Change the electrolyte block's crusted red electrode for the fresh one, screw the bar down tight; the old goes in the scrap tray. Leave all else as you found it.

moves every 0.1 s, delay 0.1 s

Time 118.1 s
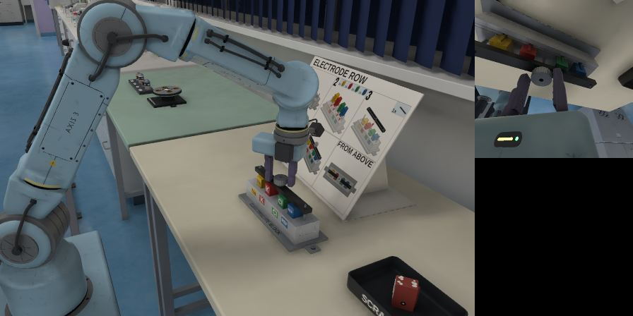C525 R529601427500600500586500449039e455522409

R500500509500445500500
R498500508500445500500
R496500508500445500500
R495500507500446501500e503502490
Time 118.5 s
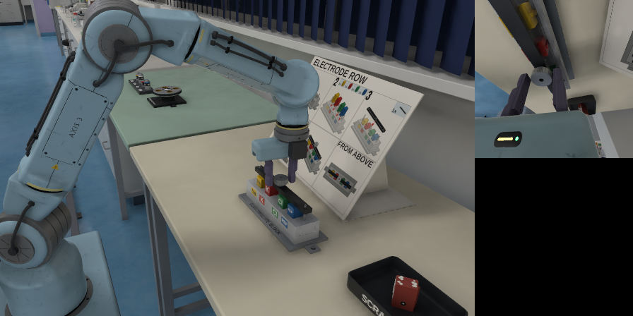C525 R529601432500600500592500539039e456523406

R493500506500444500500e502501488
R493500504500445500500
R492500503500444500500
R491501501500444500500
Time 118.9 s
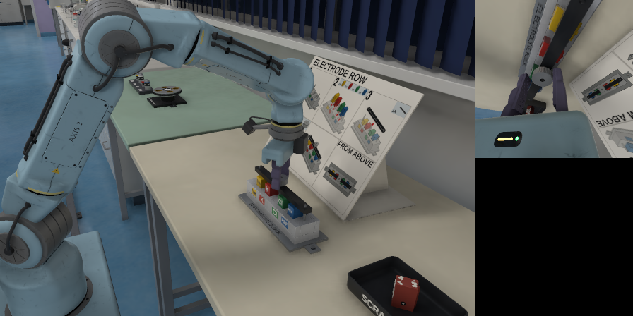C525 R527601434500600500535500594039e457523402

R491500498501445500500
R492500498500445500500e499500485
R493500496500446500500
R494500494500448500500
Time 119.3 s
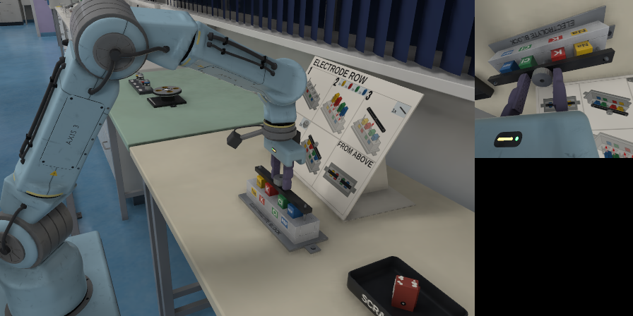C525 R523601434500600500464500593039e456523397

R495500493500448500500
R496500493500448500500
R498500492501448500500e502505483
R500500492501448500500e504507481
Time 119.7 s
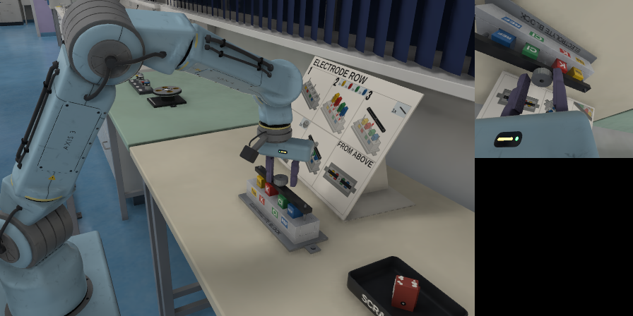C525 R521601431500600500405500530039e455523391

R502500491500447500500e506507482
R502500493500448500500e507507484
R504501493500448500500e508509484
R506500494500449500500
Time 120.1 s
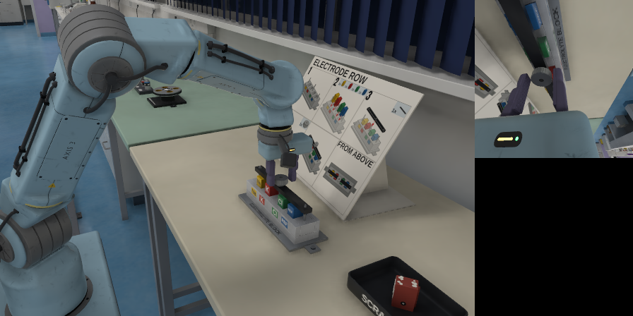C525 R521601428500600500412500453039e457526383

R506500495500450501500e513515481
R507500497500447501500e524528468
R509500498501447500500e530539463
R507500500501458500500e523530477
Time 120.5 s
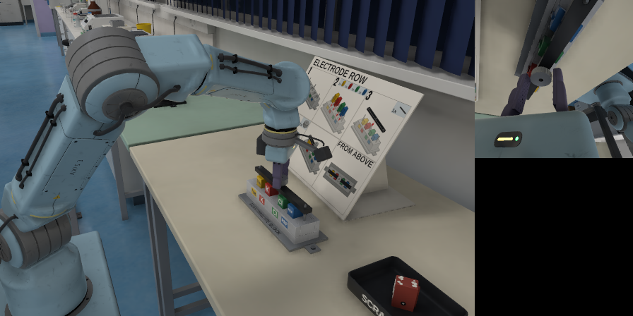C525 R523601426500600499461499408039e464533373

R504500503500472500500e512514493
R502500504500485500500
R500501502500494500461
hold
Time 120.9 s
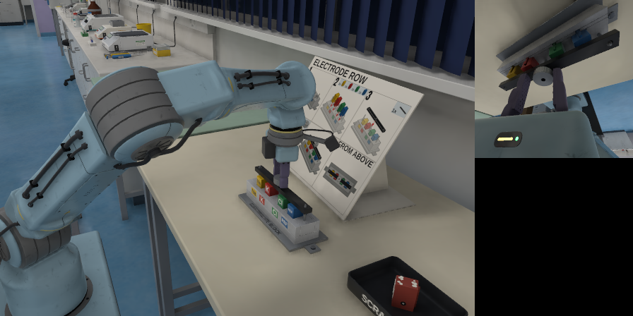C525 R526601426500600500516500401039e470542367

hold
hold
hold
hold
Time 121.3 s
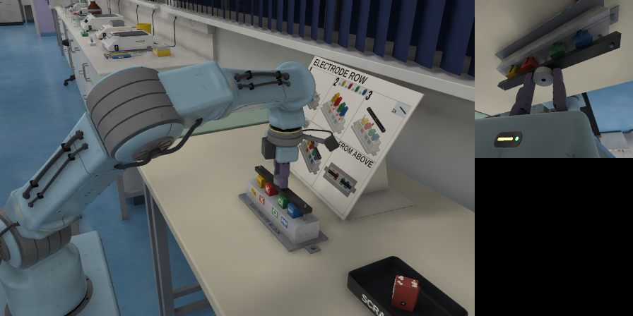C525 R526601426500600500517500402029e470542367

R500500500500502500500
R499500500500514500500
R497500500500528500500
R495500501500541500500e485480515
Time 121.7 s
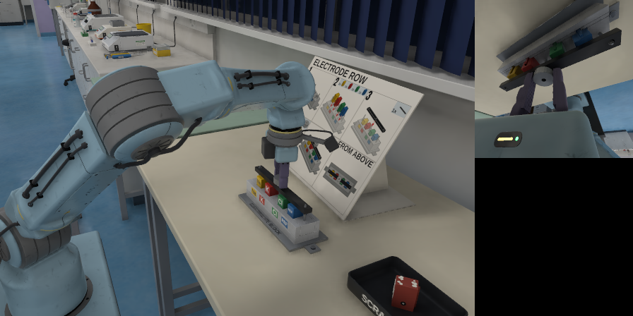C525 R525601426500600500509500400029e470541368

R494500502500550501500e474465533
R494500503499554500500e473465538
R495500503499553500500e481478528
R496500504499553500500e489487520
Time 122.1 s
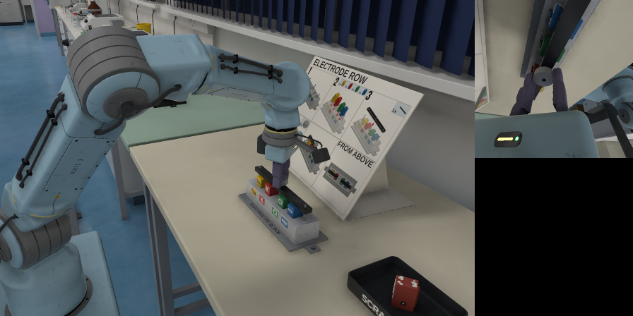C525 R523601427500600501452501412029e461530378

R497500505499553500500e493491517
R498500505499553500500
R499500506499552501500
R500500506499553501500
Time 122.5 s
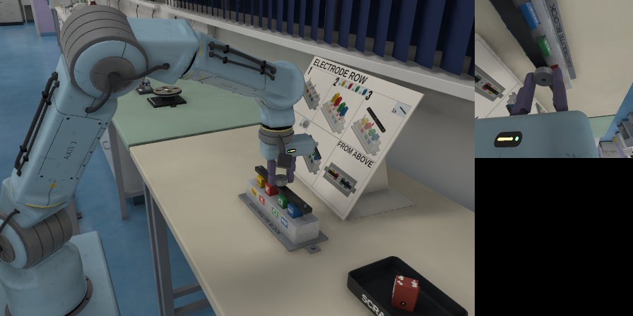C525 R522601429500600501402501482029e457525386

R502500505499552501500
R503500505499554501500e500498513
R504500504499553500500e501499511
R505500503500553500500
